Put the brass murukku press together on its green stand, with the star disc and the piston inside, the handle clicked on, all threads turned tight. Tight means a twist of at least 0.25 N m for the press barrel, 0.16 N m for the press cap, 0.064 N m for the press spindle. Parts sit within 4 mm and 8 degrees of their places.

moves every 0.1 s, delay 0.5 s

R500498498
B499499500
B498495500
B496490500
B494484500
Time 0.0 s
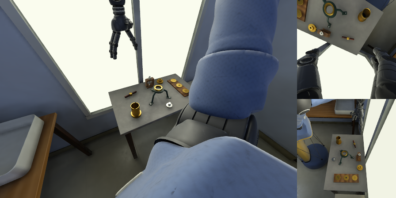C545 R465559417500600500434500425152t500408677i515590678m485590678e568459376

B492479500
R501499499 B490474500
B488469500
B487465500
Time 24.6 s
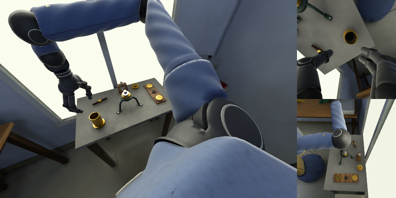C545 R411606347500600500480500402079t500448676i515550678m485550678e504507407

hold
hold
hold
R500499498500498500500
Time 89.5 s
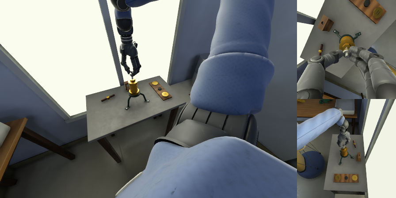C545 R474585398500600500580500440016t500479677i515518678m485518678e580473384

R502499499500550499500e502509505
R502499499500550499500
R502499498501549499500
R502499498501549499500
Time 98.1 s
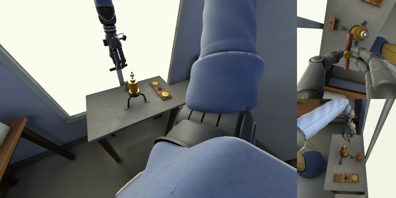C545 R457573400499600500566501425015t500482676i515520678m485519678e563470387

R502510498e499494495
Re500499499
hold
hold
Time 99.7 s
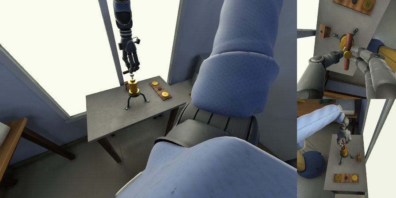C545 R474579398500600500566500425015t500482676i515520678m485519678e580467380

R500503499
R500503499
R500498498
hold
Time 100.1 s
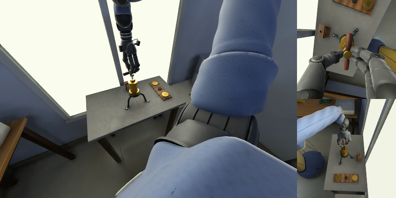C545 R474582398500600500566500425015t500481677i515520678m485519678e580468380

R500499499
hold
hold
hold
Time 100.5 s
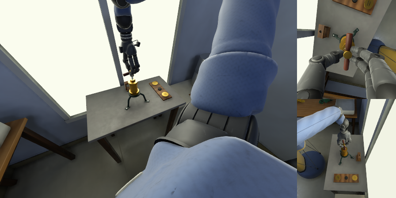C545 R474583398500600500566500425015t500481677i515519677m485519678e579468381

Rt500514494i500490496m500489495
R500500498t500522490i500483494m500482493
R500501498t500526487i500480492m500479491
R500502498t500526487i500480492m500479491
R500504498
R500506499
R500508499
R500509499
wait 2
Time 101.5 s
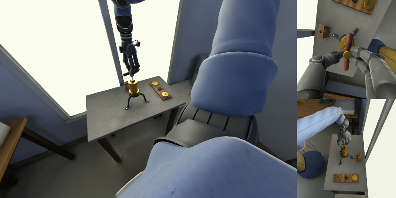C545 R474583398500600500566500425014t500482676i515519677m485518677e579468381

R501504499t500520491i500485495m500484495
R501500498t500507498i500495499m500494499
Rt500499500i500501500m500501500
R501499498t500498500i500502500m500502500
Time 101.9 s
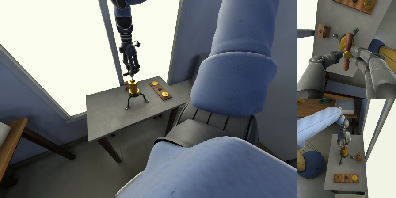C545 R474584399500600500566500425014t500482676i515519677m485518677e579468382

R500493498t500497500i500503500m500503500
R500485498t500497500i500503500m500503500
R500478498t500497500
R501477497t500496500i500501500m500502500
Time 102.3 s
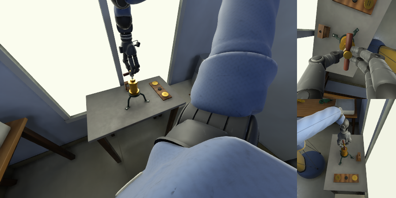C545 R474583399500600500566500425015t500481676i515520677m485519678e579468381

R508483494m500502500
R515490490t500497500i500501501m500502500
R523497484e524499488
R527499482e526497484
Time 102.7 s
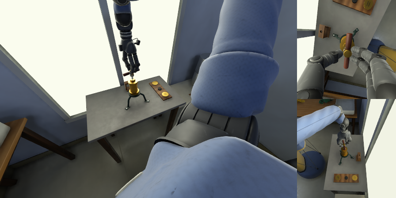C545 R474580398500600500566500425023t500478676i515523677m485522678e580467380

R523501483i500501500e523502489
R515503488e516507498
R507503494e508505501
R502500498m500501500
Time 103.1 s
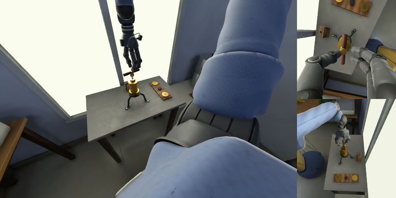C545 R479574396500600500566500425028t500474676i515524678m485524678e584465376

hold
hold
hold
hold
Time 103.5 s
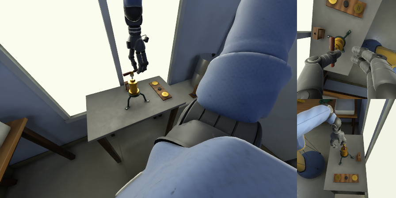C545 R487575391500600500566501425030t500473676i515525678m485525678e593465372

R497504495500501500500t500505500i500495500m500496500
R493509492500502500500
R488511489500503500500m500496500
R484511488500503500500t500504500i500495500m500496500
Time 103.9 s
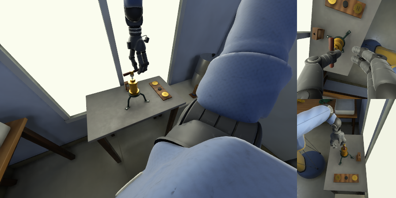C545 R487575390500600500566500425030t500473676i515526678m485526678e593465372

R477509488500503500500t500504500i500495500m500496500
R470507491500503500500t500504500i500495500m500496500
R462503499500503501500t500504500i500495500m500496500
R458501508500503501500t500504500i500496500m500496500
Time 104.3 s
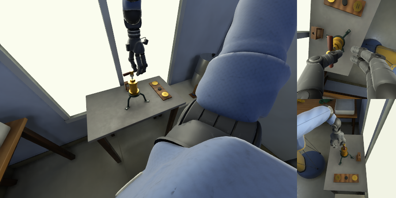C545 R485578389500600500564500423022t500477676i515522678m485523678e592465373

R463500522500503501500t500503500i500497500m500496500
R472500534500503501500t500501500m500499500e476512519
R488500542501503501500t500506498i500494498m500495498e493524524
R503500545501503501500t500511496i500491497m500492497e504522518
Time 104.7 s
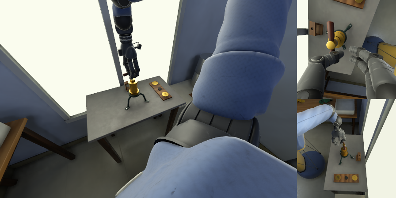C545 R474582385501600500561499420013t500482676i515516678m485518678e581462375

R519499540501503501500t500509496
R531498531501503501500t500495502i500504502m500502502
R541499517501503500500i500506502e534507495
R546500504501503500500e539506491
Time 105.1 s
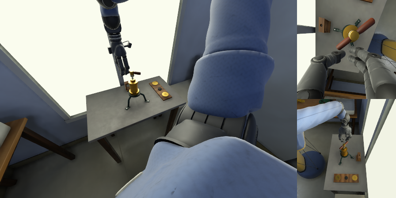C545 R461583396501600500557499418005t500486676i515513678m485515678e566461380

R543500487501503499500i500503501e542509490
R537500473501503499500
R525500461500503499500e529503488
R512499455500502499500e517496488
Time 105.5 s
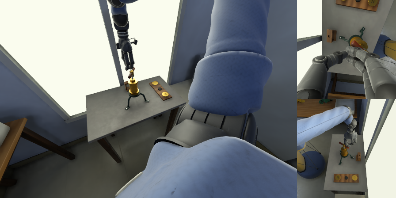C545 R469583412499600499553500415000t500490675i515509677m485510677e572468383

R496499453500502499500e500492494
R481500457500503499500e486491500
R467500467499503499500
R459500479499503500500
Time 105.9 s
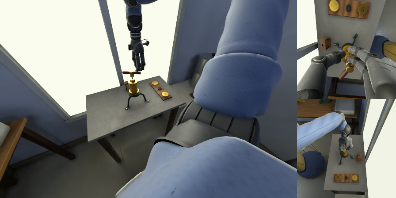C545 R486583406499600500550501413004t500486676i515513678m485512678e589471379

R454499496499503500500
R456500511499503501500
R463500526499503501500
R474500536500503501500t500500501e478513519
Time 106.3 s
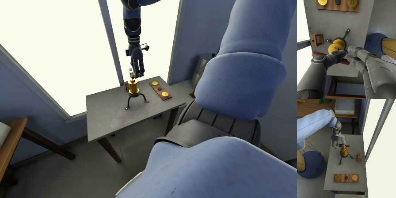C545 R483584388500600501546501411004t500486676i515513678m485512678e590468376

R490499543500503501500e494523523
R505500545500503501500e507522518
R521499539501503501500e518516508
R532499529501503500500i500499500e527511501
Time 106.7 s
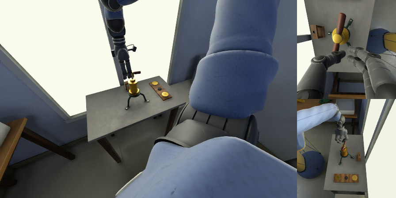C545 R466584388501600500542500409004t500486676i515513678m485513678e571461378

R541499514501503500500e535506493
R545499501501503500500
R543499484501503500500
R536500471
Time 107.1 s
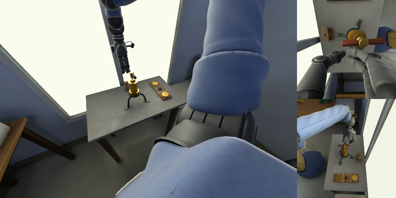C545 R463585406500600499538499408004t500486677i515513678m485513678e567467384

R523500460501502499500
R509500454500503499500
R492500453500503499500
R478500458499503499500e482496507
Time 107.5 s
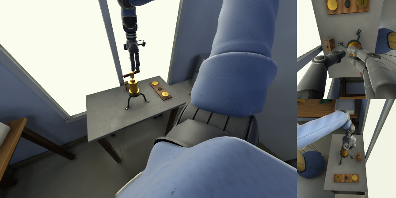C545 R480585412499600500534500406004t500486677i515512678m485513678e581470382

R465500469499503499500e467493512
R458500483499503499500e458490511
R454500499499503500500
R456499513499503501500
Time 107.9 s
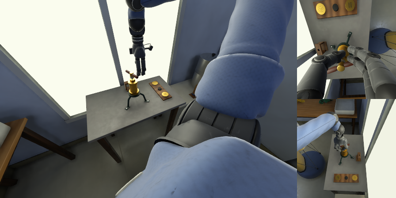C545 R488586396499600501530501405004t500486677i515512678m485512678e594474379

R465499527500503501500t500499499
R477500538500503501500
R493500544500503501500
R508499544500503501500
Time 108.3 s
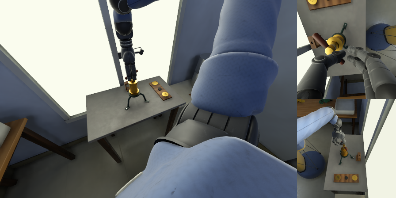C545 R474586385501600501526500404003t500486677i515512678m485513678e581468381

R524499537501503501500
R535499527501503501500
R543499512501503500500e538508495
R546499498501503500500
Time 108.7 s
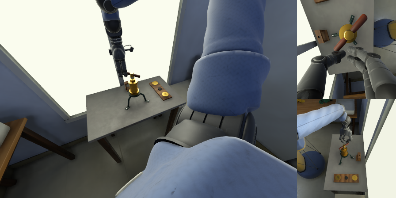C545 R461587398501600500522499402004t500486676i515512678m485513678e565465383

R541500481501502499500i500501499
R534500469501502499500
R520500459501503499500
R507500453500503499500
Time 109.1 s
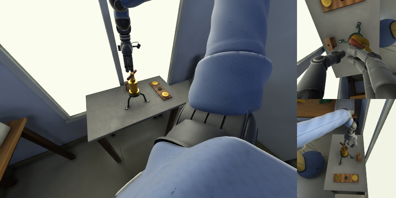C545 R472587412499600499518499402004t500485676i515512678m485513678e573469384

R490500454500503499500
R476499460499503499500
R468499472499503499500
R465500484499503500500e468497512
